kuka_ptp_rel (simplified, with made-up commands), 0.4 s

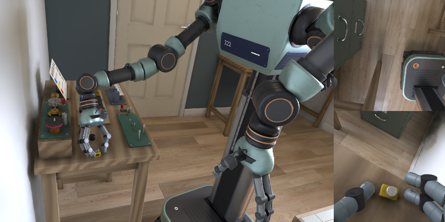R joints 43 -3 35 35 -81 -29, 611 -70 23, -3 59 -81, 92 34 22, 36, tips 0 -27 145, 12 26 147, -12 26 147. L joints -45 141 118 -70 28 -52, 411 362 167, 0 0 -100, 0 -100 0, 126, tips 0 75 145, 12 -74 147, -12 -74 147. Torso joints 748. Base. Camera 808 604 561, -50 -74 -45, -86 49 15

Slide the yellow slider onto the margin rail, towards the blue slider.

R: PTP_REL {A1 -0.16, A2 0.00, A3 0.33, A4 -0.02, A5 -0.12, A6 0.08}
R: GRIP(19.4)
R: SET_thumb({thumb_x 0.0, thumb_y 11.5, thumb_z 0.0})
R: SET_middle({middle_x 0.0, middle_y -9.6, middle_z 0.2})
L: PTP_REL {A1 0.08, A2 -0.10, A3 0.10, A4 -0.22, A5 0.06, A6 0.17}
